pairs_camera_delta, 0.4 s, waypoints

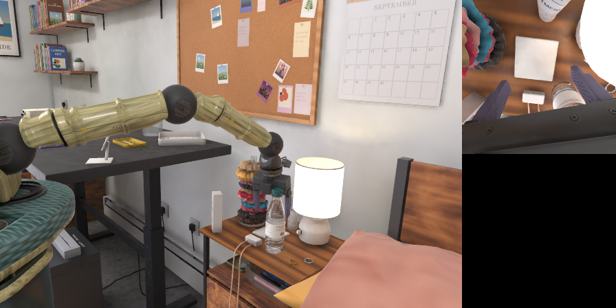R 133 179 1104, 7 93 37, 88 12 -47, 93. Camera 672, 2 -97 -23

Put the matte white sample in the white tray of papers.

position x=-3 y=+55 z=+14 rotation rx=-2.1 ry=-2.5 rz=+0.3 grip=+6
